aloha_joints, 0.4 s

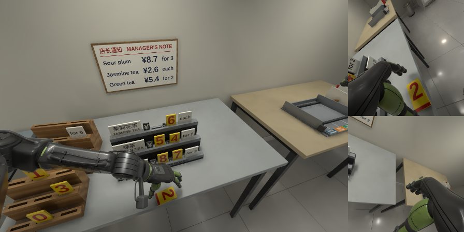R joints 138 68 -91 103 -84 98 -144, 412 -337 476, 0 0 -100, 100 0 0, 96, tips 15 -12 123, 21 106 124, 4 106 125, -13 107 122, -28 104 102. L joints 81 51 -109 126 49 -40 34, 364 86 58, -1 0 -100, -54 84 0, 96, tips 15 11 123, 24 -104 125, 7 -106 125, -10 -40 66, -22 -39 59. Torso joints 479. Base. Head 9 37. Camera 108 12 611, 79 12 -61, 15 -99 0
[1.410, 0.888, -1.898, 2.205, 0.855, -0.694, 0.589, 1.00, 0.015, 0.011, 0.123, 0.024, -0.104, 0.125, 0.007, -0.106, 0.125, -0.010, -0.040, 0.066, -0.022, -0.039, 0.059, 2.411, 1.180, -1.593, 1.798, -1.463, 1.706, -2.515, 1.00, 0.015, -0.012, 0.123, 0.021, 0.106, 0.124, 0.004, 0.106, 0.125, -0.013, 0.107, 0.122, -0.028, 0.104, 0.102, 0.479, 0.000, 0.000, 0.000, 0.150, 0.651]

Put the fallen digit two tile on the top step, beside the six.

[1.306, 0.864, -1.900, 2.140, 0.742, -0.655, 0.608, 1.00, 0.015, 0.008, 0.124, 0.024, -0.102, 0.126, 0.007, -0.102, 0.125, -0.010, -0.040, 0.067, -0.021, -0.039, 0.060, 2.411, 1.180, -1.593, 1.798, -1.463, 1.707, -2.515, 1.00, 0.015, -0.012, 0.123, 0.021, 0.106, 0.124, 0.004, 0.106, 0.125, -0.013, 0.107, 0.122, -0.028, 0.104, 0.102, 0.479, 0.000, 0.000, 0.000, 0.149, 0.651]
